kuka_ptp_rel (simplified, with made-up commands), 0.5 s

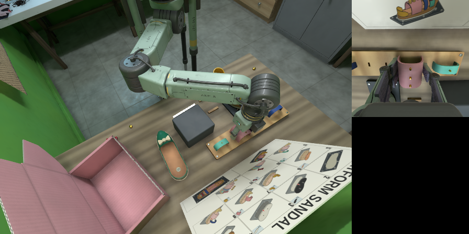R joints 33 98 -85 94 98 -94 45, 745 132 837, -1 0 -100, 28 -96 0, 53. Torso joints 581. Base. Camera 945 -100 1441, -48 2 -88, 24 96 -11

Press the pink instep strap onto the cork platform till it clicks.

PTP_REL {A1 2.30, A2 3.93, A3 5.79, A4 6.66, A5 5.51, A6 -3.76, A7 5.83}
GRIP(42.2)
SET_torso({t1 1.2})
